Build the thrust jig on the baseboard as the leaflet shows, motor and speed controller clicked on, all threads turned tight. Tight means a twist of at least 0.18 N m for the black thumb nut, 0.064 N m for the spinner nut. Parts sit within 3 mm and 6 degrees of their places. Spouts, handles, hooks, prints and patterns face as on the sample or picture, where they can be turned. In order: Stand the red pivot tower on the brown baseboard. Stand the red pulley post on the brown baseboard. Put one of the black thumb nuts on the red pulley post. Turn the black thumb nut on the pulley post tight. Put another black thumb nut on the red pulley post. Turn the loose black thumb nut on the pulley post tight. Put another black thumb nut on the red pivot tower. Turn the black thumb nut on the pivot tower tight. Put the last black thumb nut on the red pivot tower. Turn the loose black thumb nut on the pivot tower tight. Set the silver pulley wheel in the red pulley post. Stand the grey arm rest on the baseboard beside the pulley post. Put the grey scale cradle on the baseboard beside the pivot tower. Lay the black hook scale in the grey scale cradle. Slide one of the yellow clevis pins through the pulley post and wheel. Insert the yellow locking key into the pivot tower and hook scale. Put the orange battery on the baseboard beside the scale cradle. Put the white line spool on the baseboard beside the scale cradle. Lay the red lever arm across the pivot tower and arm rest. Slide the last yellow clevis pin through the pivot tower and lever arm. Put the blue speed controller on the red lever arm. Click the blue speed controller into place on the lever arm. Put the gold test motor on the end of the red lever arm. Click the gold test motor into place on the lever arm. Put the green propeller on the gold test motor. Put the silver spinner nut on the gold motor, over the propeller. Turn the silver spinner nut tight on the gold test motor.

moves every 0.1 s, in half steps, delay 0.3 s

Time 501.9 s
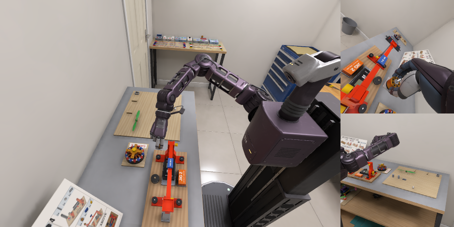C542 R495638353489599494486493401022t512521604i520555606m505555605r491536547l482536543e541581430

R522490383497492503500e480482410
R525494385497494503500
R527498386499494504500
R528502390499494504500
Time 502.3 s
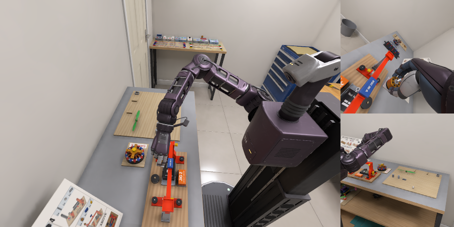C542 R498635331487599492491491401022t512521604i520555606m505555605r491536547l482536543e535576414

R528506396497496503500
R520516425497498503500
R512524458499498502500
R507518486
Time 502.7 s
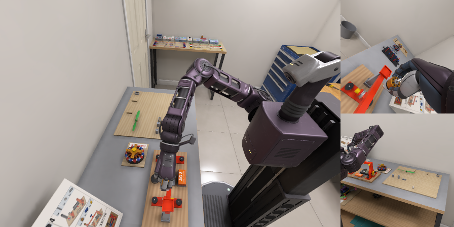C542 R503635309485599491495490401022t512521604i520555606m505555605r491536547l482536543e533574395

hold
R502500500
hold
hold
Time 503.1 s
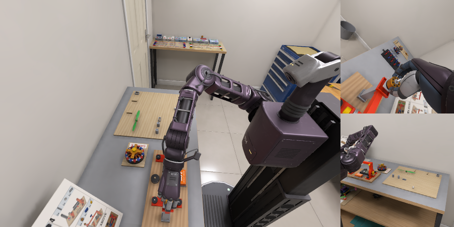C542 R505638298484598490497489401022t512521604i520555606m505555605r491536547l482536543e532575385

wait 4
R504500501
hold
hold
R502498500
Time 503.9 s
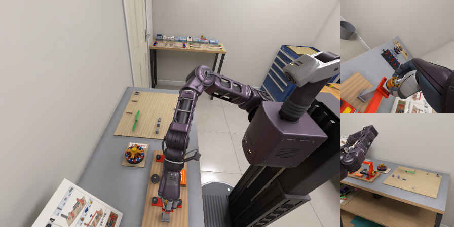C542 R505639298484598489497489401022t512521604i520555606m505555605r491536547l482536543e532576385

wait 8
R500504500500498498500
R500508502499494496500
R500508502
R500506500
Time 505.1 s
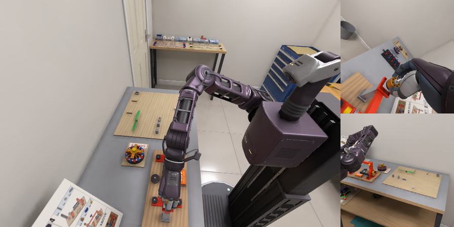C542 R506639299484598489497489401022t512521604i520555606m505555605r491536547l482536543e532575385

R501504498
R504504499
R507504502
R508502506
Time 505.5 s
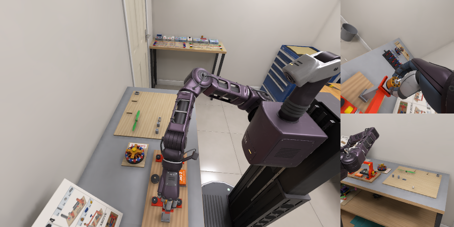C542 R505640299487598488499488401022t512521604i520555606m505555605r491536547l482536543e531579387

R505502503504500493500
R500502498511500487500e489528490
R496506493516500483500e487542483
R494506493515502484500e488542478
